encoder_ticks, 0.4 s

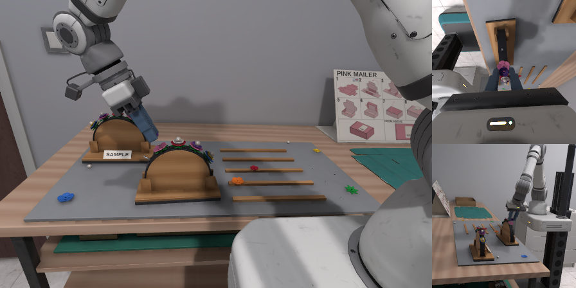R joints -55 36 96 -18 71 -29, 392 357 168, 3 -48 -88, 100 6 0, 23. Torso joints 538. Base. Camera -102 277 367, 91 -12 -41, -10 -99 5
1422,2462,3143,1839,2860,1722,23,538,0,0,2048

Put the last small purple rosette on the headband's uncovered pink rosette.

1426,2464,3164,1833,2830,1725,23,538,0,0,2048
